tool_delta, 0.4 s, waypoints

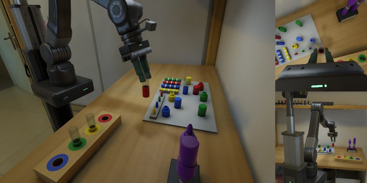R 17 185 490, 28 94 -20, -59 0 -81, 25. Base. Camera 370, -2 44 90, 100 5 0

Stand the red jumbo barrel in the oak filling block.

R430571492500500500495 B500500500
